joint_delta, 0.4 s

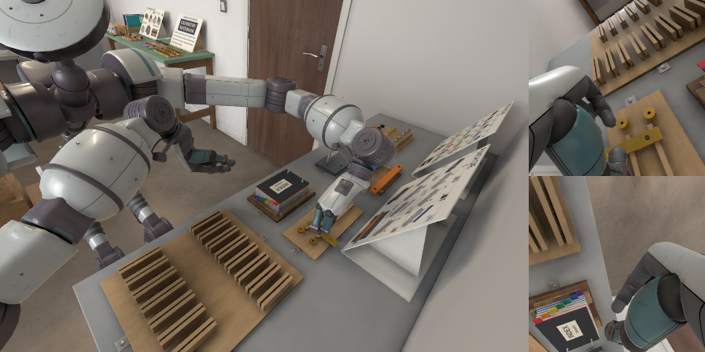R joints 117 20 -74 135 -111 72 81, 497 216 143, 59 74 -33, -56 7 -83, 4, tips 21 41 153, 24 76 154, 9 54 93. L joints 120 53 -81 79 120 -78 -69, 806 296 45, 1 -1 -100, 3 100 -1, 18, tips 24 -31 133, 26 -84 135, 8 -55 92. Torso joints 274. Base. Camera 948 -196 584, -47 63 -62, 77 64 6

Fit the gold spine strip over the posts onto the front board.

R500500500500500500499501t500500500i500500500m500500500 L496482503475503462448501t500500500i500498500m500500501 B500500500
